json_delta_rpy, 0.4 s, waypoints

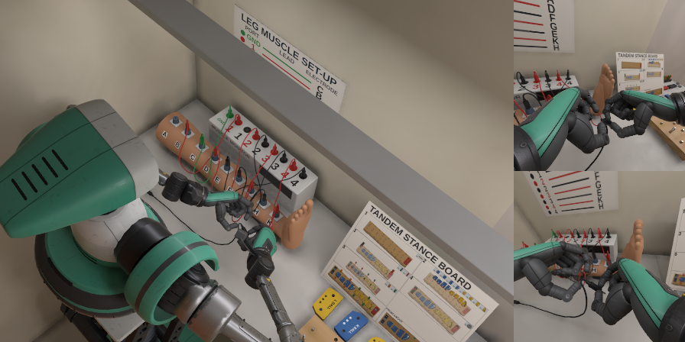R 336 -100 991, 0 71 -70, 100 -1 -1, 1, tips 18 35 106, 18 57 108, 7 46 63, -10 43 56, -22 42 51. L 339 -79 1018, -1 -73 -69, -99 12 -11, 11, tips 18 -29 107, 17 -66 108, 6 -44 74, -10 -41 66, -21 -39 59. Base. Camera -264 -632 2420, 44 38 -81, 71 -70 6

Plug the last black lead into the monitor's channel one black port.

{"right": {"position": {"x": 0.2, "y": 0.0, "z": 0.0}, "grip": 0.00, "thumb": {"thumb_x": 1.0, "thumb_y": 5.0, "thumb_z": -2.4}, "index": {"index_x": 1.4, "index_y": -5.9, "index_z": -2.7}, "middle": {"middle_x": 0.0, "middle_y": -0.8, "middle_z": 0.7}, "ring": {"ring_x": -0.1, "ring_y": 0.2, "ring_z": -0.2}, "little": {"little_x": 0.3, "little_y": 0.0, "little_z": 0.0}}, "left": {"position": {"x": -1.0, "y": -12.2, "z": -10.2}, "rotation": {"roll": 0.7, "pitch": -0.9, "yaw": -1.3}, "thumb": {"thumb_x": -0.4, "thumb_y": 0.1, "thumb_z": -0.9}, "index": {"index_x": -0.5, "index_y": -0.4, "index_z": -0.2}, "middle": {"middle_x": 0.0, "middle_y": 0.5, "middle_z": -1.5}, "ring": {"ring_x": 0.0, "ring_y": 0.0, "ring_z": 0.2}, "little": {"little_x": 0.2, "little_y": 0.7, "little_z": -0.5}}, "base": {"forward": 0.0, "left": 0.5, "turn_left": 0.0}}
